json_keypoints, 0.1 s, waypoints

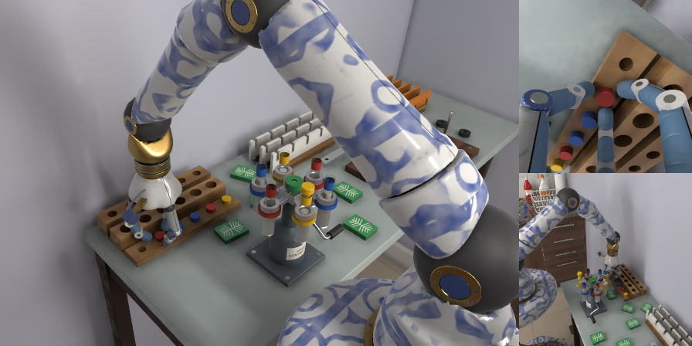R 562 54 33, 0 -1 -100, 100 -1 0, 30, tips 0 -23 147, 20 11 146, -20 12 146. Base. Camera -12 408 653, 55 -60 -58, -71 -70 5
{"arm": {"points": [560.9, 54.3, 153.0, 536.8, 53.8, 32.9, 586.3, 53.3, 33.2], "thumb": [0.0, -22.7, 146.8], "index": [19.9, 11.4, 146.4], "middle": [-19.5, 11.6, 146.5]}, "base": [0.0, 0.0, 0.000]}

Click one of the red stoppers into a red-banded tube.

{"arm": {"points": [561.2, 54.5, 153.2, 543.5, 53.7, 33.2, 579.6, 53.3, 33.3], "thumb": [0.0, -14.4, 146.8], "index": [13.8, 8.3, 146.4], "middle": [-13.4, 7.9, 146.6]}, "base": [0.5, 0.9, -0.001]}
